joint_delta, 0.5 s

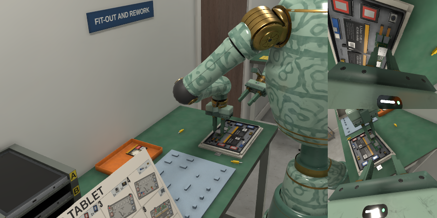R joints 48 5 -57 37 -99 86 -129, 454 28 105, -27 82 -51, 95 32 0, 50. L joints 30 43 -65 103 72 -94 34, 338 223 44, 1 0 -100, 76 65 1, 23. Torso joints 479. Base. Camera -778 769 717, 88 -23 -41, -28 -96 -5

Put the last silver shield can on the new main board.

L495495497497491506498498 B500500500
